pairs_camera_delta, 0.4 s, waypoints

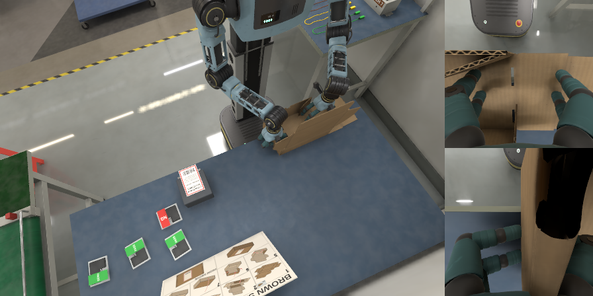R 219 -29 1101, 8 39 92, 92 -39 8, 3, tips 19 -2 107, 19 18 107, -19 18 106, -19 -2 106. L 437 -168 1115, 2 31 95, 92 -38 10, 106, tips 19 60 131, 19 -62 131, -19 -60 131, -19 60 131. Base. Camera 1811, -7 -39 -92

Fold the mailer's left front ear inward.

R: position x=+3 y=+1 z=+8 rotation rx=-0.1 ry=-1.0 rz=+0.4 grip=-3 thumb thumb_x=+0 thumb_y=+7 thumb_z=-5 index index_x=+0 index_y=-8 index_z=-5 middle middle_x=+0 middle_y=-8 middle_z=-4 ring ring_x=+0 ring_y=+9 ring_z=-7 | L: position x=+76 y=-47 z=-9 rotation rx=-7.5 ry=+1.7 rz=+1.3 index index_x=+0 index_y=+0 index_z=+0 middle middle_x=+0 middle_y=+0 middle_z=+0 ring ring_x=+0 ring_y=+0 ring_z=+0 | base forward=+0 left=+0 turn_left=+0.0
